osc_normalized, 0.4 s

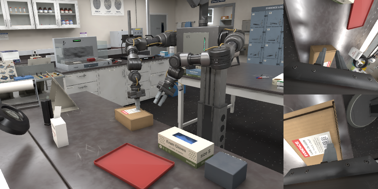R 575 -112 87, 2 14 -99, -99 15 0, 0. L 585 91 172, 56 -16 -81, 82 -8 57, 30. Base. Camera 1432 990 582, -60 -75 -28, -77 64 -4

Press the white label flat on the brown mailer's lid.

[-0.001, -0.002, 0.035, 0.000, 0.000, 0.000, 0.99, 0.000, 0.000, 0.000, 0.000, 0.000, 0.000, 0.45, 0.000, 0.000, 0.000]
